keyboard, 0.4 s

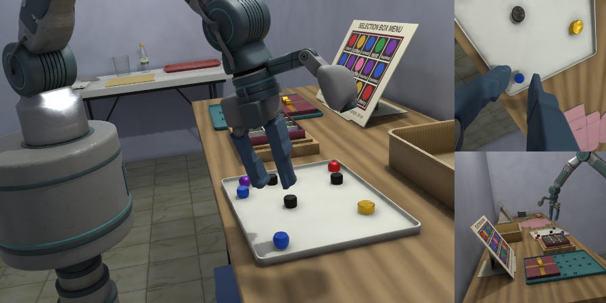R 60 271 607, 20 97 -10, 85 -23 -48, 31. Base. Camera 376, -4 33 94, 99 11 0

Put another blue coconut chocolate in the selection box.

> a2 f50 s31 e2
